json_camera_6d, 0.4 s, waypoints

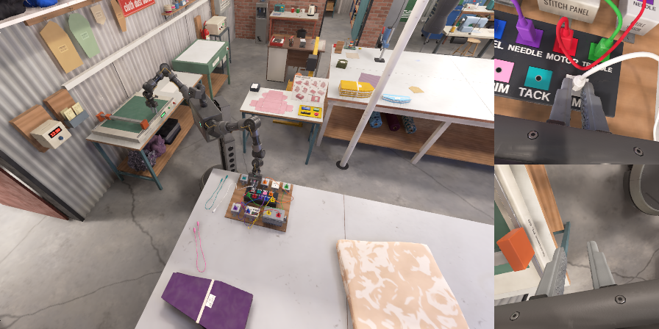R -956 -546 2238, 1 67 74, 96 20 -19, 27. L 51 190 1724, -15 97 21, -97 -19 18, 13. Base. Camera 2391, -1 -66 -75
{"right": {"position": [-0.956, -0.546, 2.238], "rotation": [0.280, -0.715, 0.641, 0.960, 0.202, -0.193], "gripper": 0.027}, "left": {"position": [0.051, 0.190, 1.724], "rotation": [-0.212, 0.177, -0.961, -0.966, -0.187, 0.179], "gripper": 0.013}, "base": [0.000, 0.000, 0.000]}

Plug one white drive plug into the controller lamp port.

{"right": {"position": [-0.955, -0.545, 2.235], "rotation": [0.280, -0.716, 0.639, 0.960, 0.204, -0.191], "gripper": 0.027}, "left": {"position": [0.051, 0.196, 1.729], "rotation": [-0.214, 0.203, -0.955, -0.966, -0.191, 0.175], "gripper": 0.000}, "base": [0.000, 0.000, 0.000]}
